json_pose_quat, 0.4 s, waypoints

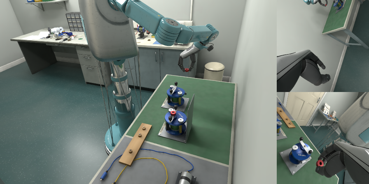R 317 -387 187, 1 0 -100, -85 52 -1, 16, tips 15 28 124, 24 60 126, 6 58 125. L 459 297 210, 31 14 -94, -42 91 0, 11, tips 16 -28 124, 16 -65 125, 6 -43 74. Base. Camera -219 -1203 656, 24 81 -53, 94 -33 -9
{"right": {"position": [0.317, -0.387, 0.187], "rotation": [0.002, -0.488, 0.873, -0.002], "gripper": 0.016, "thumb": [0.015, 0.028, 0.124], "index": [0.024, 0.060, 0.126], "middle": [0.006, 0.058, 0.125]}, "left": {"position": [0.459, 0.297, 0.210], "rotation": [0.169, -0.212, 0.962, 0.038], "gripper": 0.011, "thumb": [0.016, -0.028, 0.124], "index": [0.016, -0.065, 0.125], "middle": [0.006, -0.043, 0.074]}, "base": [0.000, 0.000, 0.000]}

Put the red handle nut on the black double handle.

{"right": {"position": [0.280, -0.373, 0.199], "rotation": [0.000, -0.667, 0.745, 0.001], "gripper": 0.001, "thumb": [0.016, 0.040, 0.122], "index": [0.022, 0.052, 0.123], "middle": [0.006, 0.055, 0.123]}, "left": {"index": [0.015, -0.065, 0.125]}}
